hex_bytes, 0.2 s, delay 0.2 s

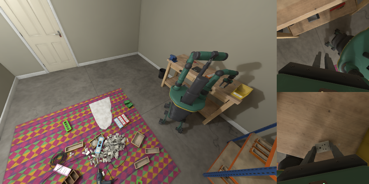R 1474 952 1133, 0 100 0, 90 0 -44, 55. L 904 832 1429, 0 100 0, -3 0 -100, 16. Base. Camera 1864, 5 72 69, 100 -7 0

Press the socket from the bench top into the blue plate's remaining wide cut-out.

7FC80078A800800800961800800800800800800DB4800800800
